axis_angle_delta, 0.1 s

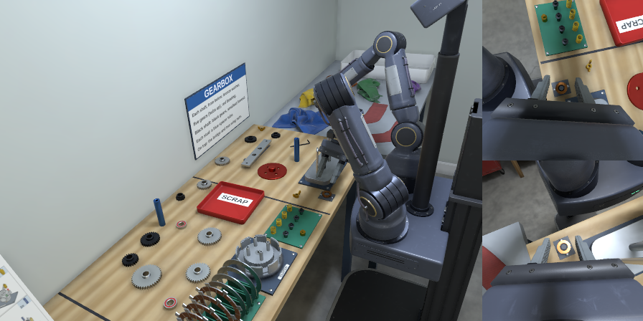R 273 -267 62, -62 22 -75, 33 95 0, 50. L 273 82 92, 17 53 -83, 95 -30 0, 50. Base. Camera -96 1165 860, 47 -71 -52, -86 -51 -9

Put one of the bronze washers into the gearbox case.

right position: -0.1 0.1 -0.8; rotation: -0.12 -0.99 -0.04 0.3
left position: -0.2 -0.7 -3.2; rotation: 0.01 -0.11 -0.99 1.6
base: 0.0 0.0 0.0
